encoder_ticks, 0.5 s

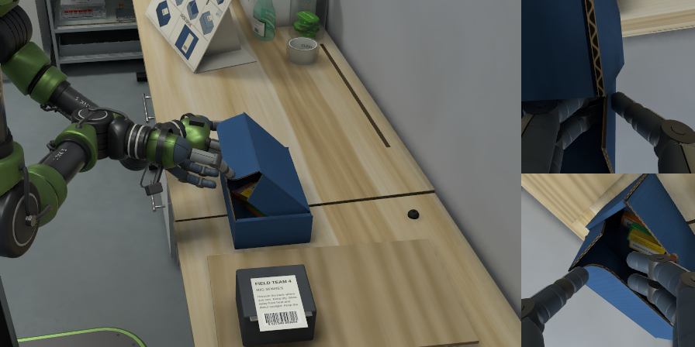R joints -68 -18 100 -87 -90 -50, 388 -29 164, 81 3 -59, -47 64 -61, 36, tips 0 -27 145, 12 26 147, -12 26 146. L joints -26 -18 75 -110 -60 21, 485 161 98, 96 -19 -19, 22 95 20, 0, tips 0 10 145, 12 -8 146, -12 -4 144. Torso joints 716. Base. Camera 224 -1031 922, 19 78 -60, 98 -21 3
1276,1838,3185,1064,1020,1484,36,0,-27,145,12,26,147,-12,26,146,1750,1849,2906,797,1368,2290,0,0,10,145,12,-8,146,-12,-4,144,716,0,0,2048

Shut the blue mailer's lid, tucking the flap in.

1445,1960,3289,1383,1293,769,36,0,-28,145,12,26,147,-12,26,146,1750,1849,2906,799,1369,2285,0,0,0,142,12,9,137,-12,0,142,716,0,0,2048
